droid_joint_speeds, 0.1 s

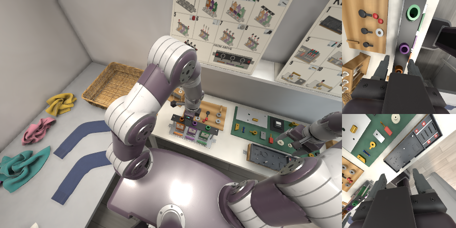R joints 33 22 18 104 1 36 -2, 375 -394 215, 0 1 -100, -53 -85 -1, 74. L joints -22 21 27 110 -2 19 -66, 381 62 158, 5 -1 -100, -100 -1 -5, 52. Torso joints 767. Base. Camera 5 23 827, 47 19 -86, 36 -93 0

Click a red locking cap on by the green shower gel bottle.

[-0.01, 0.02, 0.00, -0.02, 0.00, 0.01, 0.01, 0.22, -0.02, 0.48, -0.22, -0.66, -0.02, 0.39, 0.29, 0.45, -0.001, 0.000, 0.000, 0.00]
